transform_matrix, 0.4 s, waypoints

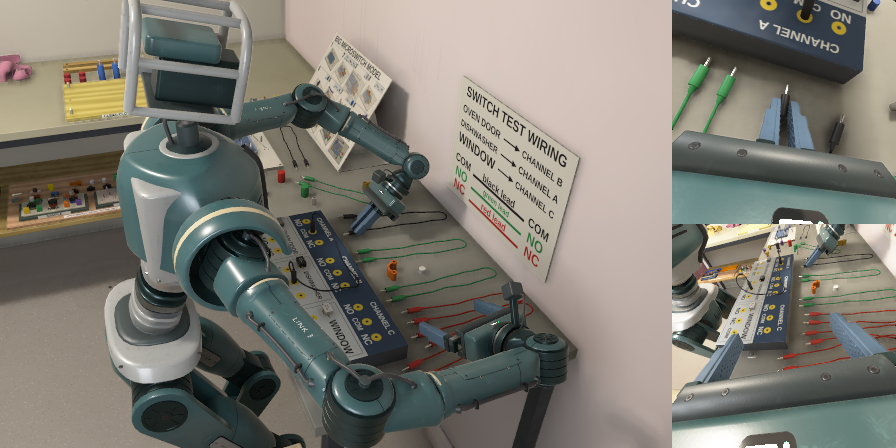R 404 -327 991, -16 92 -36, 98 17 0, 110. L 438 173 841, -71 -5 -70, -7 100 0, 11. Base. Camera -98 -1016 1750, 31 76 -57, 93 -35 3
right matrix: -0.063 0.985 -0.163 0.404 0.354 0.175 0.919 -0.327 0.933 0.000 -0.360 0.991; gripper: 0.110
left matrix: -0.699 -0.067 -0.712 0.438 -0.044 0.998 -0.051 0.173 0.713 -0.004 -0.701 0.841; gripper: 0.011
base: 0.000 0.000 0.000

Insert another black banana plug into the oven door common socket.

left matrix: -0.702 0.111 -0.704 0.430 0.279 0.952 -0.128 0.194 0.656 -0.286 -0.699 0.936; gripper: 0.000
